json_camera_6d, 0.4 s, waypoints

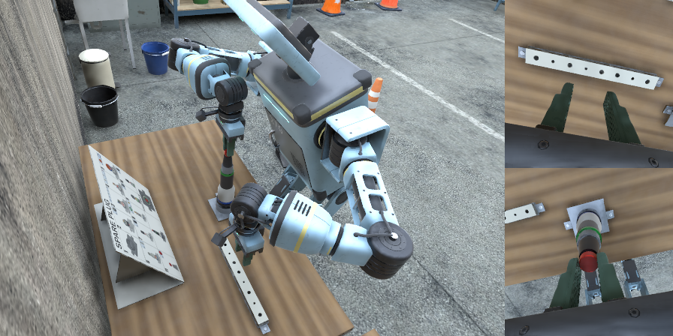R -76 -58 1056, -8 73 67, -42 -64 64, 21. L -25 234 906, -9 74 67, -43 -63 65, 38. Base. Camera 954, 8 -74 -67
{"right": {"position": [-0.076, -0.058, 1.056], "rotation": [-0.904, 0.229, -0.361, -0.420, -0.639, 0.644], "gripper": 0.021}, "left": {"position": [-0.025, 0.234, 0.906], "rotation": [-0.899, 0.228, -0.375, -0.429, -0.632, 0.645], "gripper": 0.038}, "base": [0.000, 0.000, 0.000]}

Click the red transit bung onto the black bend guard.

{"right": {"position": [-0.076, -0.058, 1.057], "rotation": [-0.904, 0.229, -0.361, -0.419, -0.640, 0.644], "gripper": 0.007}, "left": {"position": [-0.025, 0.234, 0.906], "rotation": [-0.899, 0.228, -0.375, -0.429, -0.633, 0.645], "gripper": 0.038}, "base": [0.000, 0.000, 0.000]}
